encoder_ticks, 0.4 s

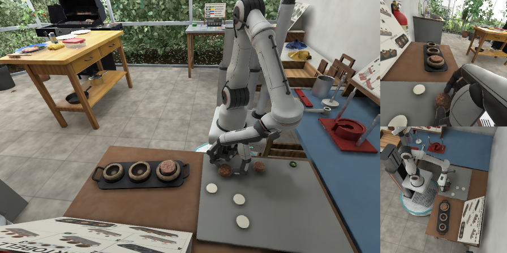R joints -27 -5 135 -70 83 140, 459 -2 29, 41 -11 -91, -26 -97 1, 24, tips 23 33 155, 24 97 156, 9 62 99, -14 57 89, -30 56 80. Torso joints 340. Camera 890 -6 580, -75 -22 -63, -25 97 -3
1737,1988,3580,1254,2997,3646,24,23,33,155,24,97,156,9,62,99,-14,57,89,-30,56,80,340

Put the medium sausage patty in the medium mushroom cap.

1744,1964,3559,1249,3038,3597,9,24,38,153,25,91,155,9,62,94,-14,59,83,-30,57,76,340
